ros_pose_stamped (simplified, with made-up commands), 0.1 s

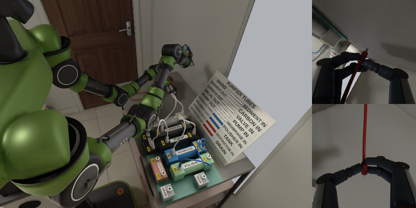R 743 327 1251, 69 69 -21, -31 55 77, 5, tips 0 -11 126, 12 11 130, -12 12 131. L 711 360 916, 28 -76 -59, 69 59 -43, 0, tips 0 6 126, 12 -15 132, -12 2 126. Base. Camera 199 -462 1757, 28 66 -70, 92 -39 1
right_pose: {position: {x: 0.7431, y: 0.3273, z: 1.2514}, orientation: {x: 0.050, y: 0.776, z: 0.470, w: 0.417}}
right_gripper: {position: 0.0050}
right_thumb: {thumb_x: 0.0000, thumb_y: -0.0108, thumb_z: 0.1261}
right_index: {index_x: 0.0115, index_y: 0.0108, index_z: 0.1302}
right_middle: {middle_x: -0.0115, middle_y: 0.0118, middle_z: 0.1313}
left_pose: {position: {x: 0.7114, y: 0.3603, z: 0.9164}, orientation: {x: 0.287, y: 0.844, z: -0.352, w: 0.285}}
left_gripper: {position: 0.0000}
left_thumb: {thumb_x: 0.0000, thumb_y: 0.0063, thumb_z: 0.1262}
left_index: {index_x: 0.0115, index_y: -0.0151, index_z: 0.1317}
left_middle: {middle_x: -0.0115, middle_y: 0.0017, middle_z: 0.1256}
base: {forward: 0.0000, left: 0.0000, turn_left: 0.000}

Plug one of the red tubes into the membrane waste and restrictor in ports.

right_pose: {position: {x: 0.7118, y: 0.2682, z: 1.2486}, orientation: {x: 0.128, y: 0.759, z: 0.525, w: 0.363}}
right_gripper: {position: 0.0000}
right_thumb: {thumb_x: 0.0000, thumb_y: 0.0052, thumb_z: 0.1151}
right_index: {index_x: 0.0115, index_y: -0.0042, index_z: 0.1212}
right_middle: {middle_x: -0.0115, middle_y: -0.0052, middle_z: 0.1203}
left_pose: {position: {x: 0.7060, y: 0.3303, z: 0.9789}, orientation: {x: 0.314, y: 0.841, z: -0.328, w: 0.295}}
left_thumb: {thumb_x: 0.0000, thumb_y: -0.0130, thumb_z: 0.1096}
left_index: {index_x: 0.0115, index_y: 0.0092, index_z: 0.1165}
left_middle: {middle_x: -0.0115, middle_y: 0.0113, middle_z: 0.1186}
